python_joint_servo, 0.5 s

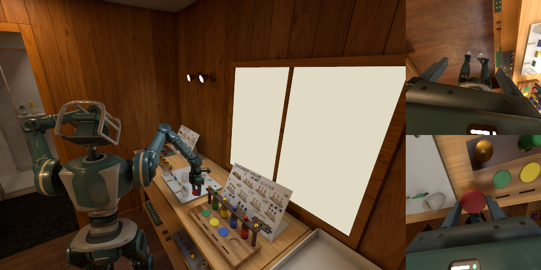R joints 114 13 105 131 -95 -60 -74, 144 -503 149, 1 -1 -100, -91 -41 -1, 56. L joints 136 30 -104 94 -50 98 -118, 400 116 434, 0 0 -100, 0 -100 0, 110. Torso joints 466. Base. Camera -835 -391 893, 93 -15 -34, -16 -99 0
right.servo_j([1.985, 0.224, 1.834, 2.285, -1.652, -1.050, -1.288])
right.gripper.move(0.056)
left.servo_j([2.377, 0.529, -1.820, 1.640, -0.875, 1.709, -2.068])
left.gripper.move(0.110)
torso.move(0.466)
base.move(0.000, 0.000, 0.000)

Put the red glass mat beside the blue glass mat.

right.servo_j([1.987, 0.654, 1.673, 2.168, -1.640, -1.095, -1.654])
right.gripper.move(0.046)
